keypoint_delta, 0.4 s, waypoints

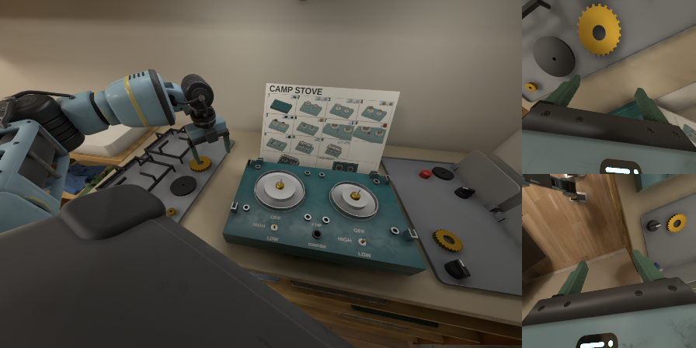R 422 254 -22, -1 100 0, 30 1 95, 80. L -164 384 464, 0 100 0, 83 0 56, 98. Base. Head 32 46. Camera 475, 0 72 70, 100 0 0

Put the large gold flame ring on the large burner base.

R500500500 L428536543499499500499499500 B500500500
